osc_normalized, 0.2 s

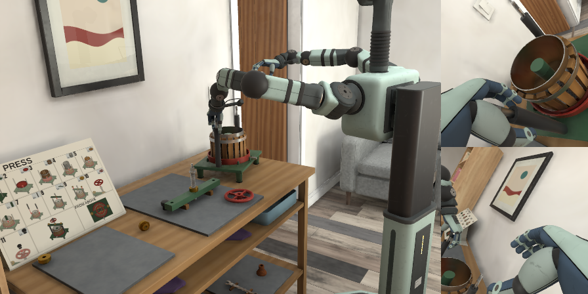R 617 45 394, -11 66 -74, 42 71 57, 60, tips 12 3 105, 17 75 105, 4 75 106, -10 76 102. L 527 377 219, -1 0 -100, -94 35 1, 39, tips 12 -14 105, 20 -65 105, 6 -66 105, -8 -35 53. Base. Camera -749 1317 643, 77 -57 -30, -61 -79 -5

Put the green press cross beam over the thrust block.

[0.000, 0.000, 0.000, 0.000, 0.000, 0.000, -0.48, 0.000, 0.000, 0.000, 0.000, 0.000, 0.000, 0.000, 0.000, 0.000, 0.000, 0.000, 0.000, 0.000, 0.000, 0.000, 0.000, 0.000, 0.000, 0.05, 0.000, 0.000, 0.000, 0.000, 0.000, 0.000, 0.000, 0.000, 0.000, 0.000, 0.007, 0.001, 0.000, 0.000, 0.000]
